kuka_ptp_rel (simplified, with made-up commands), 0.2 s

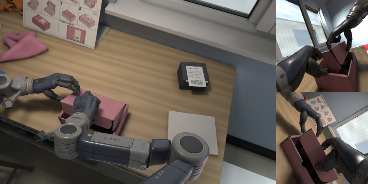R joints 16 71 -101 118 11 -87 69, 431 30 123, 41 -10 -91, 80 51 31, 62, tips 15 8 124, 24 85 125, 6 84 125, -10 40 66, -21 39 59. L joints 82 34 -85 89 120 -60 -71, 466 133 104, 20 -76 -61, -49 46 -74, 43, tips 15 -19 124, 21 -77 126, 4 -77 125, -12 -78 121, -27 -80 109. Torso joints 529. Base. Camera 122 -223 807, 55 16 -82, 38 -92 8

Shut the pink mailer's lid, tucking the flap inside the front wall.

R: PTP_REL {A1 0.32, A2 -0.42, A3 -0.40, A4 -1.08, A5 -0.32, A6 1.22, A7 -0.08}
R: GRIP(59.1)
L: PTP_REL {A1 -0.05, A2 0.03, A3 0.04, A4 -0.04, A5 0.03, A6 -0.01, A7 0.01}
L: GRIP(58.6)
L: SET_thumb({thumb_x 0.0, thumb_y 1.1, thumb_z -0.3})
